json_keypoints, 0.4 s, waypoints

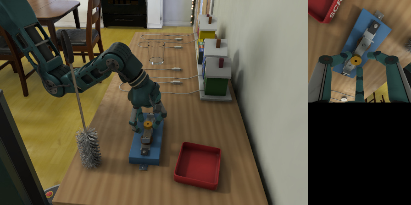R 461 -250 71, 0 0 -100, -95 30 1, 46, tips 0 -32 153, 27 15 152, -27 16 152. Base. Camera 359 -867 584, 17 81 -57, 98 -21 -1
{"arm": {"points": [461.3, -250.7, 190.9, 492.3, -260.2, 70.7, 429.3, -240.2, 71.0], "thumb": [0.0, -32.3, 152.6], "index": [26.6, 15.3, 152.1], "middle": [-26.9, 15.5, 152.2]}, "base": [0.0, 0.0, 0.000]}

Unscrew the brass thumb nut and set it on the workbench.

{"arm": {"points": [469.5, -248.5, 191.7, 500.8, -258.2, 71.7, 437.8, -238.3, 71.8], "thumb": [0.0, -31.3, 152.6], "index": [26.4, 15.2, 152.0], "middle": [-26.8, 15.9, 152.1]}}
